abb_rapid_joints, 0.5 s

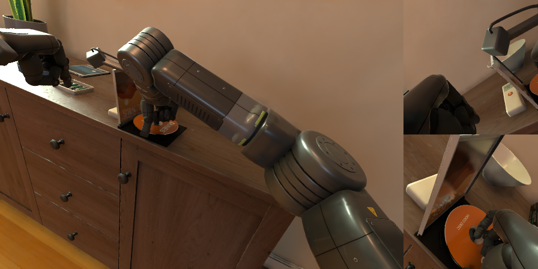R joints 132 17 -82 61 58 -94 70, 776 -144 13, 2 -1 -100, 86 -51 2, 29, tips 16 17 107, 16 79 108, 6 44 68, -10 41 60, -22 40 55. L joints 135 26 -88 67 90 -33 10, 817 37 107, 46 -34 -82, -66 50 -57, 0, tips 21 -44 81, 18 -47 124, 6 -43 74, -10 -40 66, -22 -39 60. Torso joints 20. Camera 337 -40 263, 77 -44 -47, -39 -90 21
T_ROB_R: MoveAbsJ [131.6,16.5,-82.2,61.0,58.3,-94.5,70.3], vmax, fine, tool0;
T_ROB_R: g_MoveTo 29.1;
T_ROB_R: Set_thumb [16.1,17.0,107.1];
T_ROB_R: Set_index [15.9,78.6,108.0];
T_ROB_R: Set_middle [6.2,43.7,67.9];
T_ROB_R: Set_ring [-9.7,40.8,60.4];
T_ROB_R: Set_little [-21.6,40.3,54.9];
T_ROB_L: MoveAbsJ [134.7,26.0,-87.8,66.9,90.2,-32.9,9.7], vmax, fine, tool0;
T_ROB_L: g_MoveTo 0.0;
T_ROB_L: Set_thumb [20.7,-44.4,80.6];
T_ROB_L: Set_index [17.6,-47.3,124.4];
T_ROB_L: Set_middle [5.8,-43.4,74.1];
T_ROB_L: Set_ring [-10.1,-40.3,66.3];
T_ROB_L: Set_little [-22.3,-38.6,59.9];
Set_torso [20.5];

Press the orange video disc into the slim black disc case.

T_ROB_R: MoveAbsJ [131.0,16.3,-82.8,61.4,57.7,-95.0,70.3], vmax, fine, tool0;
T_ROB_R: g_MoveTo 14.5;
T_ROB_R: Set_thumb [16.0,19.5,106.2];
T_ROB_R: Set_index [16.9,74.3,107.2];
T_ROB_R: Set_middle [6.2,43.7,67.8];
T_ROB_R: Set_ring [-9.7,40.9,60.2];
T_ROB_R: Set_little [-21.3,40.3,55.0];
T_ROB_L: Set_thumb [20.5,-44.3,81.1];
T_ROB_L: Set_index [16.9,-47.5,124.6];
T_ROB_L: Set_middle [5.8,-43.5,74.1];
T_ROB_L: Set_ring [-9.9,-40.0,66.8];
T_ROB_L: Set_little [-22.6,-37.9,60.3];
